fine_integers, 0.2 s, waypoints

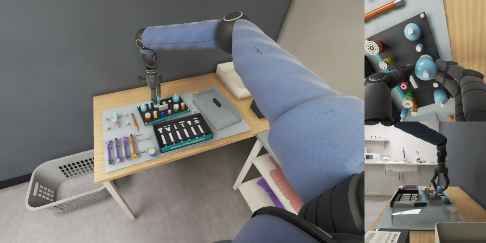R 967 -203 85, 0 -1 -100, 92 -38 0, 40, tips 0 -32 176, 15 31 178, -15 30 179. Camera 133 -35 767, 63 -26 -73, -38 -93 0
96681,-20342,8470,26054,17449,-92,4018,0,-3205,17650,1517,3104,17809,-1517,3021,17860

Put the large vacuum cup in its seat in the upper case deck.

96749,-20284,8254,26043,17451,3,2577,0,-2572,17522,1517,2630,17710,-1517,2462,17750
